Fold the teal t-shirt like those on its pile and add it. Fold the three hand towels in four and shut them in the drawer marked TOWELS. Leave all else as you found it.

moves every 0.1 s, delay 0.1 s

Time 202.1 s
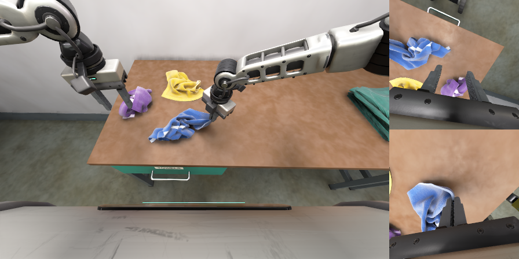C558 R522607336495600506566508425003e586524309 L447575322500600500401500488051e387513283 E500558

R492450499498500498500e495471498
R491450499498500498500
R492451498498500498500
R493451498498500498500
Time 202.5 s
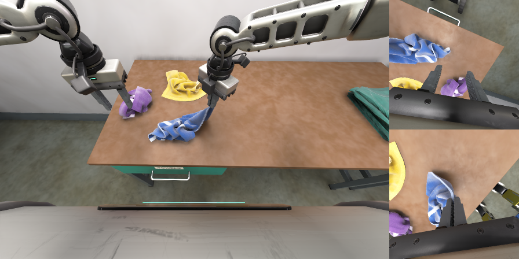C558 R518586335498600503566504425003e584512308 L447575322500600500401500488051e387513283 E500558

R494451498498500498500
R495450498
R496450499501500501500e499475491
R497450499503500503500
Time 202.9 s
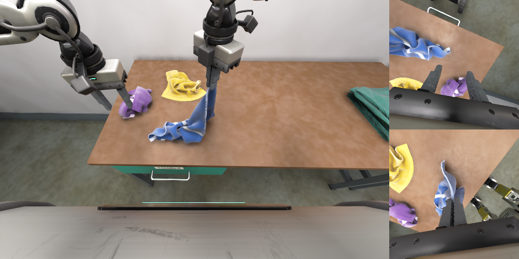C558 R516564334499600501566501425003e582503306 L447575322500600500401500488051e387513283 E500558

R497450498504501504500
R497450498504501504500
R497450498504500504500
R497451497504500504500
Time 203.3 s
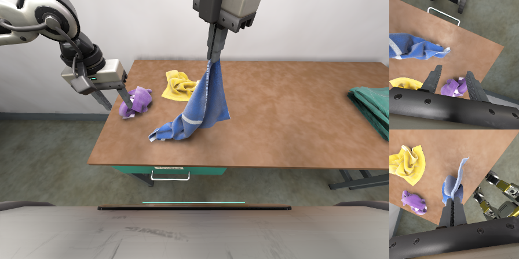C558 R514543334494600507566509425003e584493301 L447575322500600500401500488051e387513283 E500558

R498455497504500504500
R499461497504500504500e501484489
R499469498503500503500
R499478498502500502500
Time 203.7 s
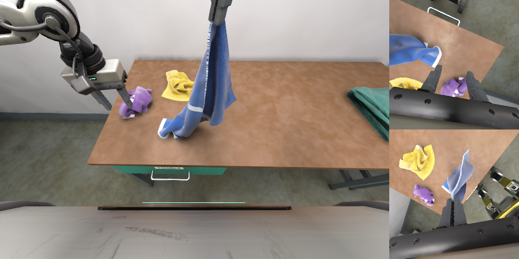C558 R514524332488598513565517426003e584487297 L447575322500600500401500488051e387513283 E500558

R499488499
hold
hold
hold
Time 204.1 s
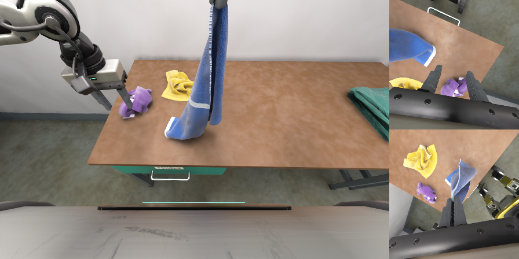C558 R513520332487598514565519426003e584484295 L447575322500600500401500488051e387513283 E500558

hold
hold
R500501500
hold
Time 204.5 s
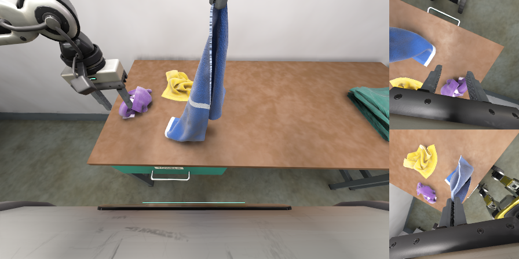C558 R513520332487598514565519426003e584484295 L447575322500600500401500488051e387513283 E500558

hold
hold
hold
hold
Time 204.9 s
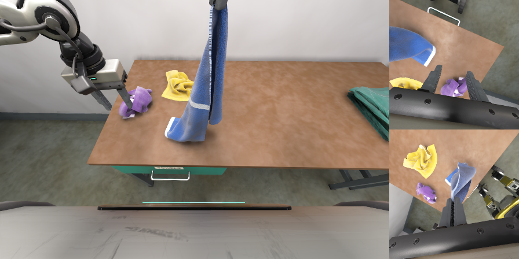C558 R513520332487598514565519426003e584484295 L447575322500600500401500488051e387513283 E500558

hold
hold
hold
hold
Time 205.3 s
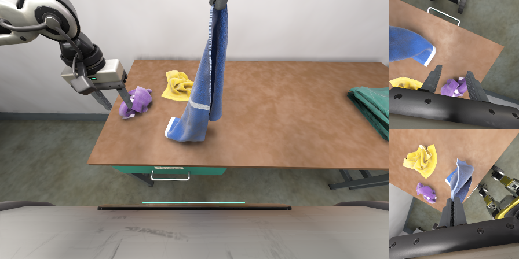C558 R513520332487598514565519426003e584484295 L447575322500600500401500488051e387513283 E500558

hold
hold
hold
hold
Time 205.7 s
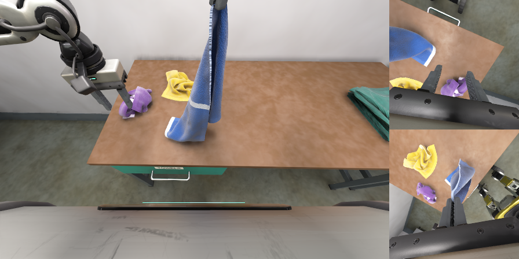C558 R513520332487598514565519426003e584484295 L447575322500600500401500488051e387513283 E500558

hold
hold
hold
hold
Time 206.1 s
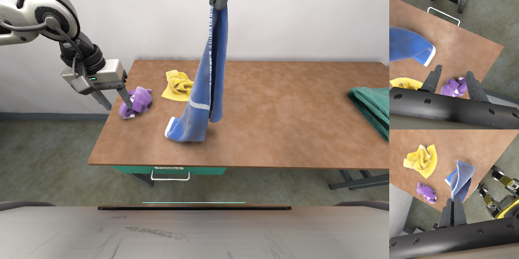C558 R513520332487598514565519426003e584484295 L447575322500600500401500488051e387513283 E500558

hold
hold
hold
hold
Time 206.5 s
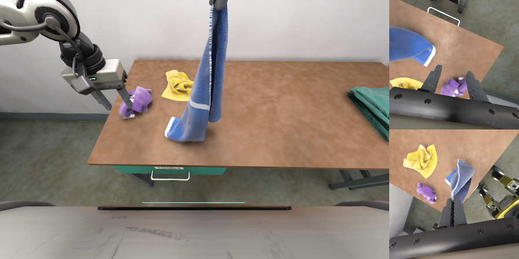C558 R513520332487598514565519426003e584484295 L447575322500600500401500488051e387513283 E500558

hold
hold
hold
hold
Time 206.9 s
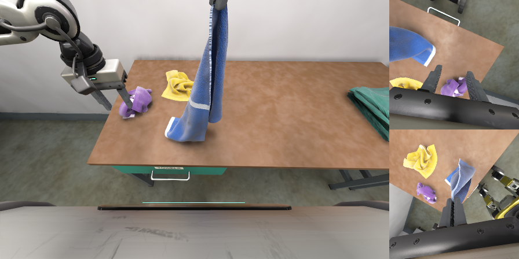C558 R513520332487598514565519426003e584484295 L447575322500600500401500488051e387513283 E500558

hold
hold
hold
hold
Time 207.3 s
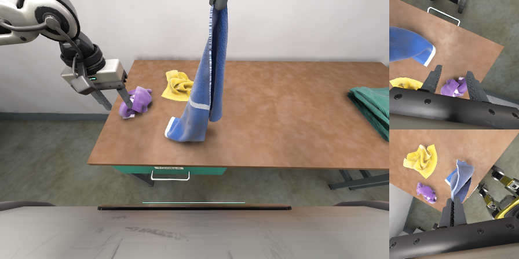C558 R513520332487598514565519426003e584484295 L447575322500600500401500488051e387513283 E500558

hold
hold
hold
hold
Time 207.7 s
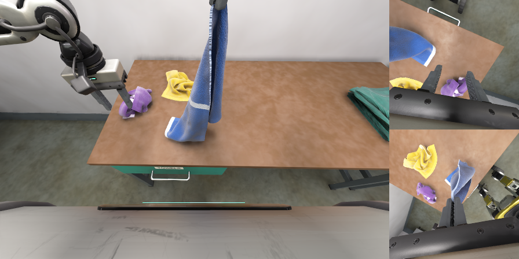C558 R513520332487598514565519426003e584484295 L447575322500600500401500488051e387513283 E500558

hold
hold
hold
hold
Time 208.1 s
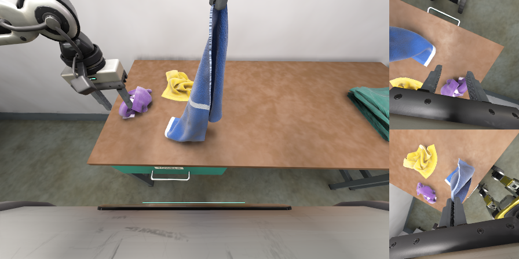C558 R513520332487598514565519426003e584484295 L447575322500600500401500488051e387513283 E500558

hold
hold
hold
hold
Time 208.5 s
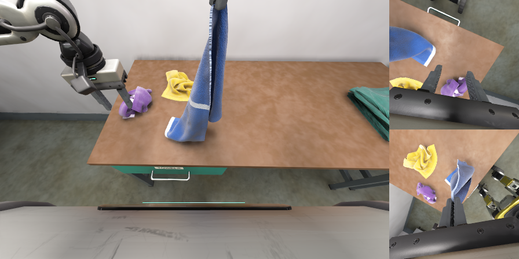C558 R513520332487598514565519426003e584484295 L447575322500600500401500488051e387513283 E500558

hold
hold
hold
hold
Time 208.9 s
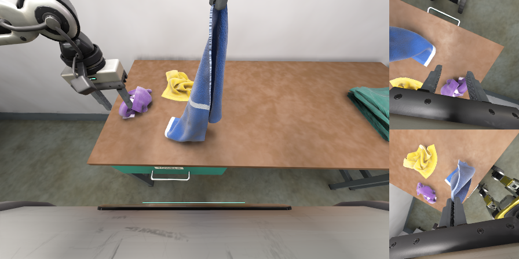C558 R513520332487598514565519426003e584484295 L447575322500600500401500488051e387513283 E500558

hold
hold
hold
hold
R500493500503504501500
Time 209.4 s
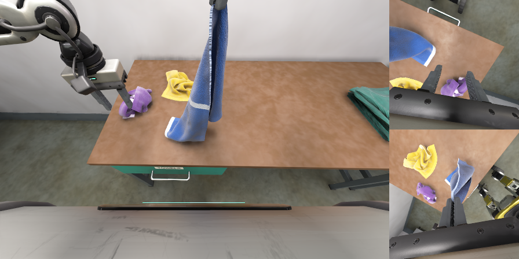C558 R513520332487598514565519426003e584484295 L447575322500600500401500488051e387513283 E500558

R500485501506508502500
R500477501508511503500
R500473501509513503500
R500472501510514503500
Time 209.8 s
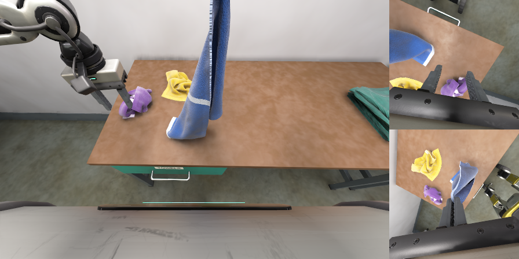C558 R513515332486597522557526422003e584482293 L447575322500600500401500488051e387513283 E500558

R499473502511515503500
R500476502511515503500
R500478502510515504500e497485485
R500480501508514505500e498487486
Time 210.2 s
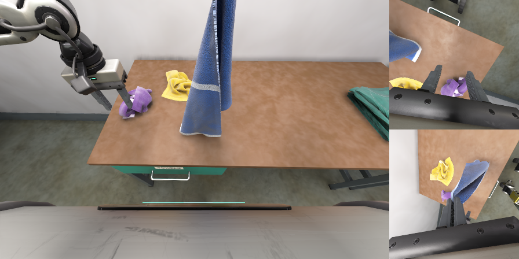C558 R513504333489591539538540417003e584475287 L447575322500600500401500488051e387513283 E500558

R500481501507514507500e499490489
R500483501505515509500e501493491
R500484501503515511500e501494492
R500485501503514511500
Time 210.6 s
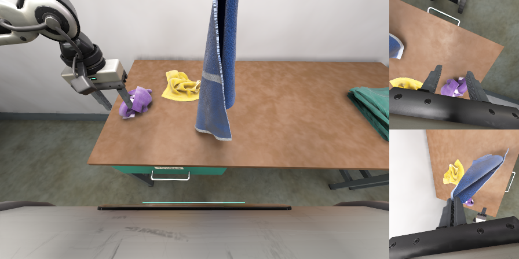C558 R513496334490586550515551416003e583471282 L447575322500600500401500488051e387513283 E500558

R500485501503514511500
R500486501503514511500
R500486501503514511500
R500487500503514511500
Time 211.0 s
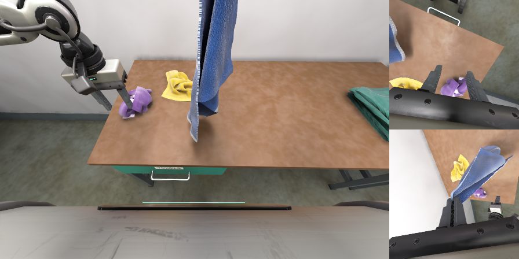C558 R513489334488582556489555417003e584469279 L447575322500600500401500488051e387513283 E500558

R500488500503514511500
R500488501504514511500
R500490501504514511500
R500491501503514511500
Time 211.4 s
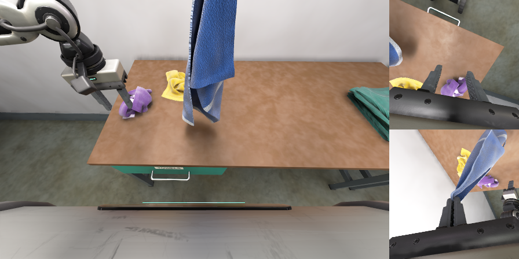C558 R513484334487577563464555425003e584467276 L447575322500600500401500488051e387513283 E500558

R500492501503514511500
R500494501503513510500
R501496500502511509500
R501497500502508507500e500497493
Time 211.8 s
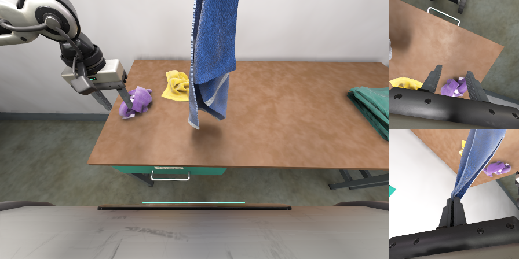C558 R513481335489572569441551437003e583465274 L447575322500600500401500488051e387513283 E500558

R501498500502506505500
R500499500501504503500
hold
hold
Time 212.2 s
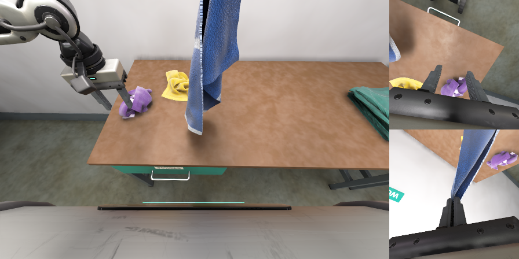C558 R513480335490569572432547444003e583464272 L447575322500600500401500488051e387513283 E500558

hold
hold
hold
hold
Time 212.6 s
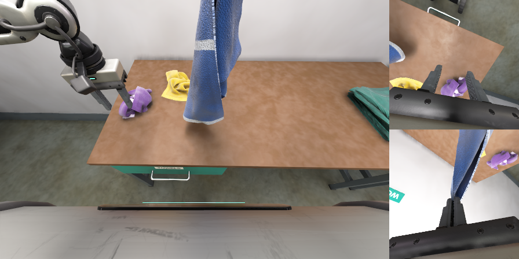C558 R513480335490569571431547445003e583464272 L447575322500600500401500488051e387513283 E500558

hold
hold
hold
hold
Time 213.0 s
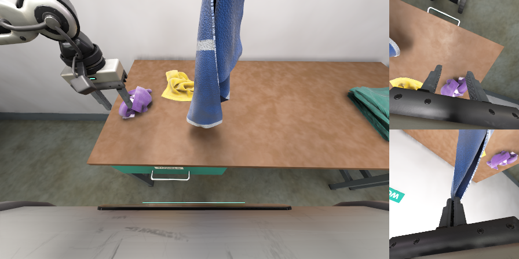C558 R513480335490569571432547444003e583464272 L447575322500600500401500488051e387513283 E500558

hold
hold
hold
hold
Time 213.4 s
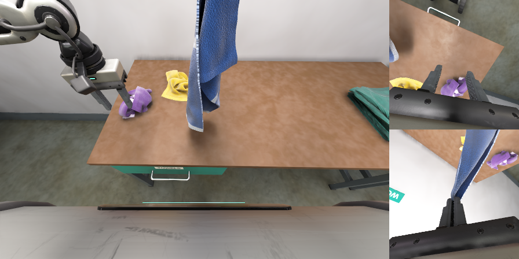C558 R513480335490569571432547444003e583464272 L447575322500600500401500488051e387513283 E500558

hold
hold
hold
hold
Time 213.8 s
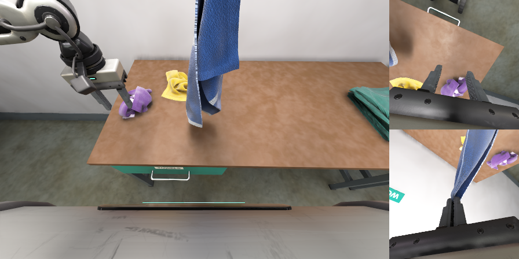C558 R513480335490569571432547444003e583464272 L447575322500600500401500488051e387513283 E500558

hold
hold
hold
hold
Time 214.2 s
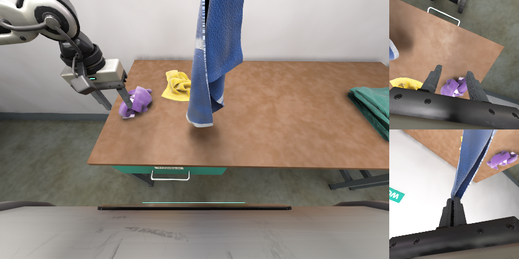C558 R513480335490569571432547444003e583464272 L447575322500600500401500488051e387513283 E500558

hold
hold
hold
hold
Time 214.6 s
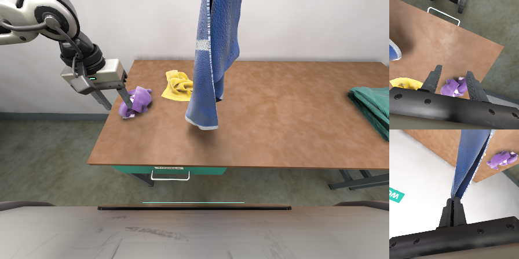C558 R513480335490569571432547444003e583464272 L447575322500600500401500488051e387513283 E500558

hold
hold
hold
hold
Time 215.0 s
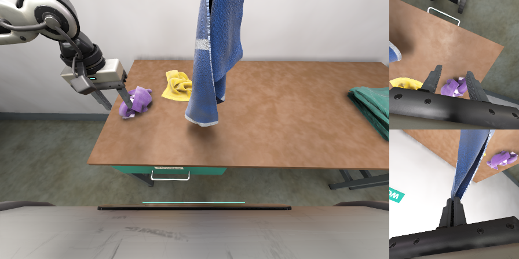C558 R513480335490569571432547444003e583464272 L447575322500600500401500488051e387513283 E500558

hold
hold
hold
hold
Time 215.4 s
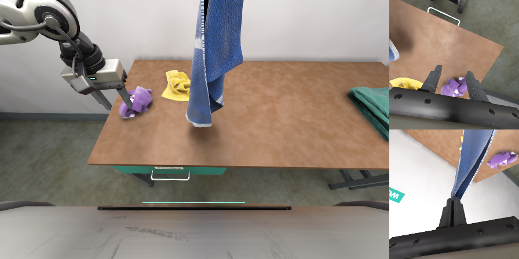C558 R513480335490569571432547444003e583464272 L447575322500600500401500488051e387513283 E500558

hold
hold
hold
hold
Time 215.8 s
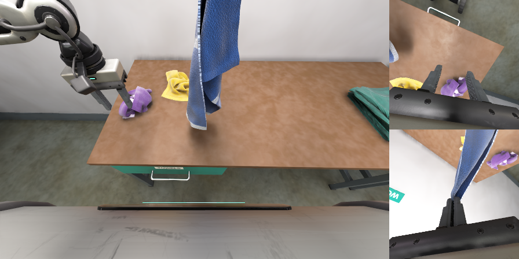C558 R513480335490569571432547444003e583464272 L447575322500600500401500488051e387513283 E500558

hold
hold
hold
hold
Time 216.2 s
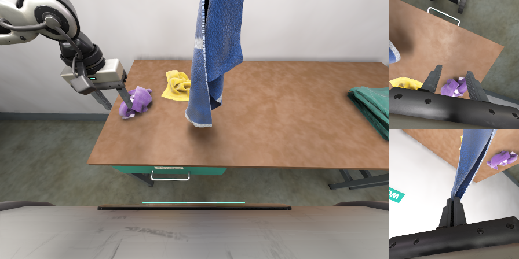C558 R513480335490569571432547444003e583464272 L447575322500600500401500488051e387513283 E500558

hold
hold
hold
hold
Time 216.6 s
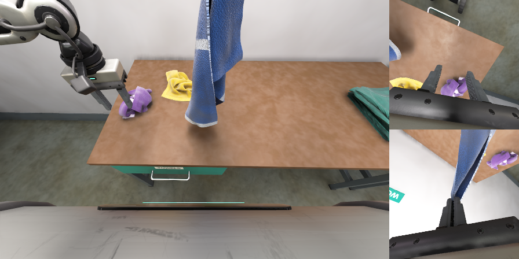C558 R513480335490569571432547444003e583464272 L447575322500600500401500488051e387513283 E500558

hold
hold
hold
hold
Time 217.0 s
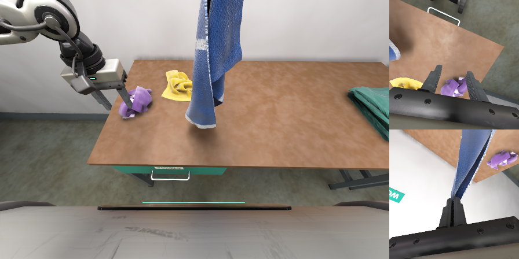C558 R513480335490569571432547444003e583464272 L447575322500600500401500488051e387513283 E500558

hold
hold
hold
hold
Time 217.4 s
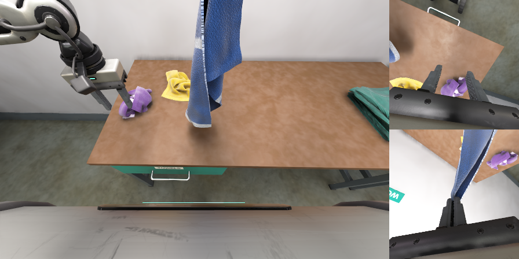C558 R513480335490569571432547444003e583464272 L447575322500600500401500488051e387513283 E500558

hold
hold
hold
hold
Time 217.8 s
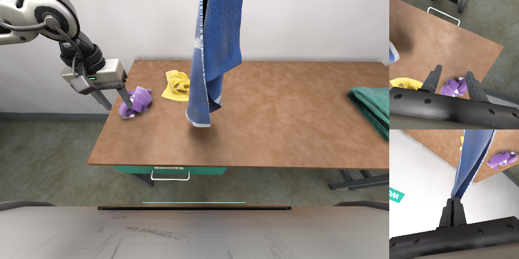C558 R513480335490569571432547444003e583464272 L447575322500600500401500488051e387513283 E500558

hold
hold
hold
hold
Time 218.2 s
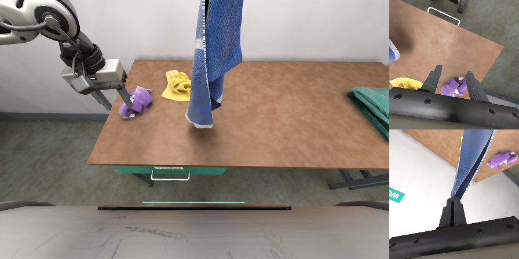C558 R513480335490569571432547444003e583464272 L447575322500600500401500488051e387513283 E500558

hold
hold
hold
hold
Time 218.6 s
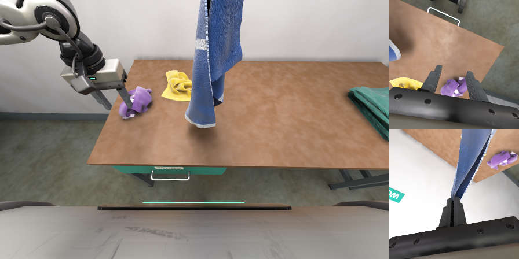C558 R513480335490569571432547444003e583464272 L447575322500600500401500488051e387513283 E500558

hold
hold
hold
hold
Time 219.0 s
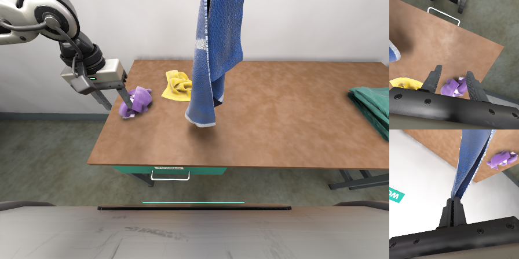C558 R513480335490569571432547444003e583464272 L447575322500600500401500488051e387513283 E500558

hold
hold
hold
hold
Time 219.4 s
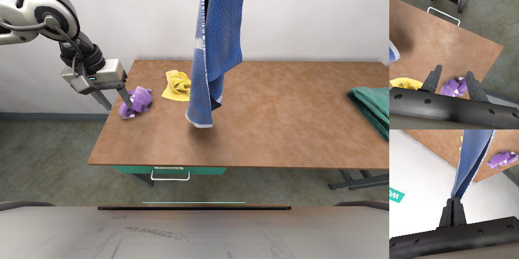C558 R513480335490569571432547444003e583464272 L447575322500600500401500488051e387513283 E500558

hold
hold
hold
hold
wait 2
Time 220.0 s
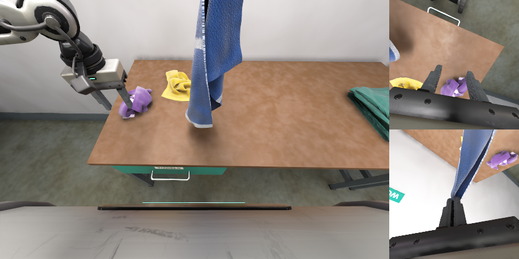C558 R513480335490569571432547444003e583464272 L447575322500600500401500488051e387513283 E500558

hold
hold
hold
hold
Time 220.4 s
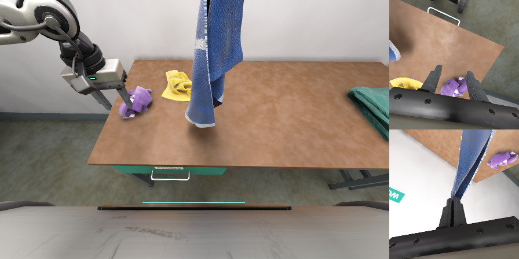C558 R513480335490569571432547444003e583464272 L447575322500600500401500488051e387513283 E500558

hold
R500500501499503502500 L499499500500496499500
R501500502498506505500 L498498500500492497497
R501501502498508508500 L498497500501487495500
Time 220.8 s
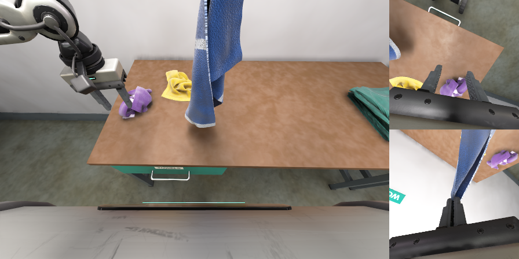C558 R513480335490570571429545446003e583464272 L447575322501600500401501484049e386513283 E500558

R502501503497510510500 L498497501501484494500
R502501504497511511500 L498496501501483493500
R502501504496512510500 L498496501501483493497
R501501503496512510500 L498497501501483494500
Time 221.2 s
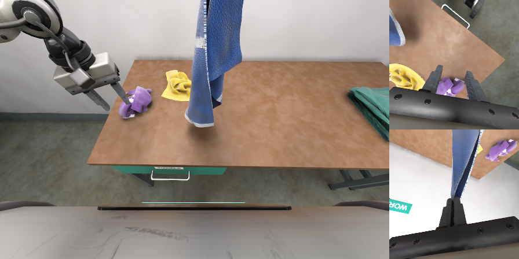C558 R514480337490571569416532456003e583464272 L446573323510599503408511462045e383515278 E500558

R501500503497512511500 L499497501501483494500
R502500504497511511500 L500497501501483493500
R502501504497511510500 L500496501501483493497
R502501503496512510500 L500496501501483494500
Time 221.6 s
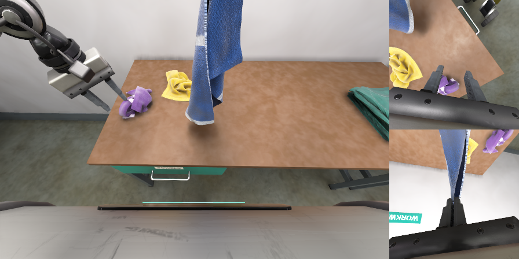C558 R515481338491574567406517469003e582464273 L445572323519598508422520441042e380517273 E500558

R502500503496512511500 L500497501501483494500
R502500503497511511500 L500497502501483493500
R502501504497511510500 L500497502501483493500
R502501504498511509500 L501496501499484492500e496499489
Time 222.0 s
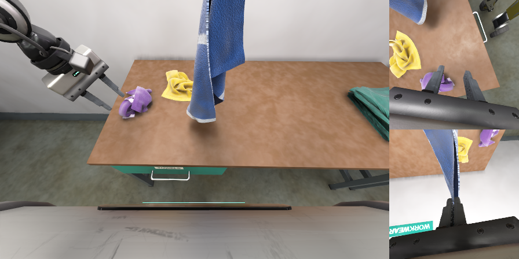C558 R516481339491575565401500485003e581464273 L445570324525596515442527423042e378518268 E500558

R501500503498511509500 L503496500496485491500e497499492
R502500502498511508500 L503496501495486490500
R502500503498510508500e498497497 L504496501495486489500
R502500504499510508500 L505496501495486489500
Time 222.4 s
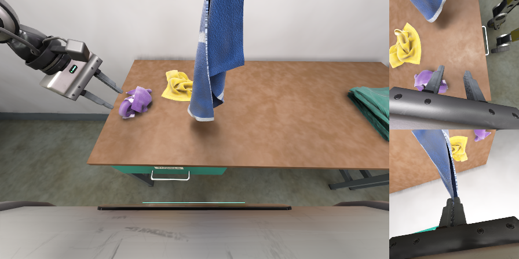C558 R517481341492577564401488502003e581464273 L447569324534592516464529411042e377519265 E500558

R502500503499511508500 L505496501495486489500
R502501503498511508500 L505496502495486490500
R502501503498510509500 L505496502495486490500
R502501503498510509500 L506496502495486489500
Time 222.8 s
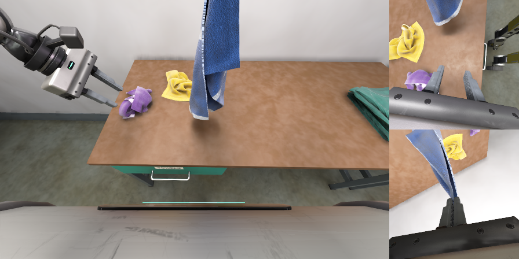C558 R517482342492577564404476517003e580464272 L449567325545588518488526404042e375521262 E500558

R502500503498511508500 L507496502495486489500
R502500503499511508500 L507496502495486490500
R502500504499511508500 L507497502495485490500
R503500504498510508500 L507497503495485489500
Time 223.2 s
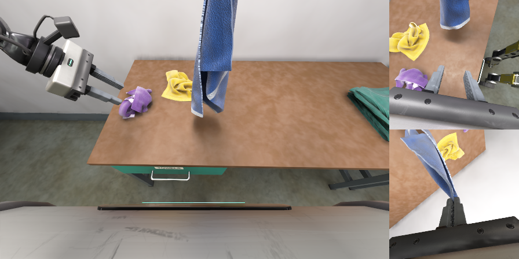C558 R518482344493577563412465532003e580464273 L452565326554581522512518402042e375522260 E500558

R502501503498510508500 L507497503495486489500
R502501503499511508500 L506497503495486490500
R502501503499511508500 L506498502495487490500
R503500503498511509500 L506498502497489489500
